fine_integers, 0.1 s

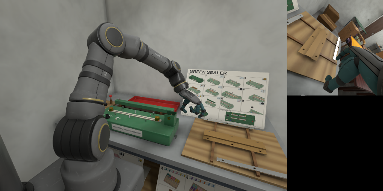R 456 -196 133, -1 0 -100, -32 -95 0, 34, tips 13 8 94, 13 72 96, 6 36 62. Base. Camera -137 -264 437, 84 43 -34, 44 -90 -3
45610,-19551,13329,30968,-5109,-94,3394,1324,762,9397,1307,7218,9617,558,3613,6207,0,0,0

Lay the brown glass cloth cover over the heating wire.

46585,-22619,12075,31369,690,-23,3150,1312,989,9263,1307,6882,9572,559,3613,6152,-5,-30,1
